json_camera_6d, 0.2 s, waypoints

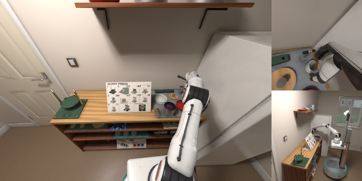R 564 11 1046, 1 76 65, 75 -44 50, 74, tips 21 19 177, 33 114 178, 9 114 178, -14 57 94, -31 56 85. Base. Camera 775, 0 -76 -65
{"arm": {"position": [0.564, 0.011, 1.046], "rotation": [-0.665, -0.483, 0.569, 0.747, -0.437, 0.502], "gripper": 0.074, "thumb": [0.021, 0.019, 0.177], "index": [0.033, 0.114, 0.178], "middle": [0.009, 0.114, 0.178], "ring": [-0.014, 0.057, 0.094], "little": [-0.031, 0.056, 0.085]}, "base": [0.000, 0.000, 0.000]}

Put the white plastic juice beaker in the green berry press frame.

{"arm": {"position": [0.564, 0.025, 1.059], "rotation": [-0.665, -0.484, 0.569, 0.747, -0.438, 0.501], "gripper": 0.068, "thumb": [0.021, 0.023, 0.177], "index": [0.034, 0.110, 0.178], "middle": [0.009, 0.110, 0.178], "ring": [-0.015, 0.057, 0.094], "little": [-0.030, 0.056, 0.085]}, "base": [0.000, 0.000, 0.000]}
